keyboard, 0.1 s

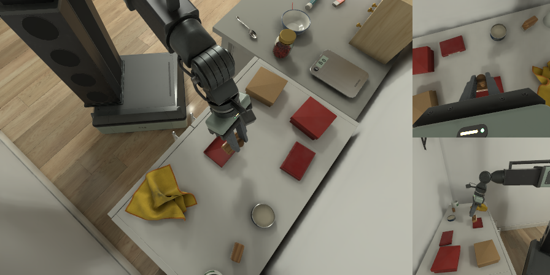R 96 608 209, 31 92 -26, -63 0 -77, 25. Camera 706, 1 94 34, 100 -1 0

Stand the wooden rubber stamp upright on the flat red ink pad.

> d22 r5 s3 k1 q1 l2 x1
